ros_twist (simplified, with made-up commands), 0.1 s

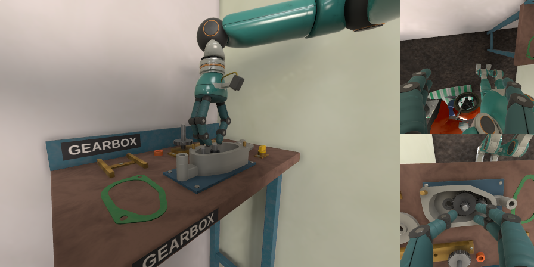R 460 -285 73, -10 7 -99, -15 98 8, 31, tips 0 -27 146, 12 23 147, -12 19 146. L 366 328 344, 0 0 -100, 0 -100 0, 126, tips 0 75 145, 12 -74 147, -12 -74 147. Base. Head -34 10. Camera 170 -52 148, 81 -56 -17, -57 -82 0

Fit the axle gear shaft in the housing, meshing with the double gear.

right_twist: {linear: {x: 0.137, y: -0.006, z: 0.078}, angular: {x: 0.02, y: -0.13, z: 0.00}}
right_gripper: {position: 0.031}
right_thumb: {thumb_x: 0.000, thumb_y: 0.000, thumb_z: 0.000}
right_index: {index_x: 0.000, index_y: 0.000, index_z: 0.000}
right_middle: {middle_x: 0.000, middle_y: 0.000, middle_z: 0.000}
left_twist: {linear: {x: 0.000, y: 0.000, z: 0.000}, angular: {x: 0.00, y: 0.00, z: 0.00}}
left_gripper: {position: 0.126}
left_thumb: {thumb_x: 0.000, thumb_y: 0.000, thumb_z: 0.000}
left_index: {index_x: 0.000, index_y: 0.000, index_z: 0.000}
left_middle: {middle_x: 0.000, middle_y: 0.000, middle_z: 0.000}
cmd_vel: {linear: {x: 0.000, y: 0.000}, angular: {z: 0.00}}
head: {pan: 0.00, tilt: 0.00}
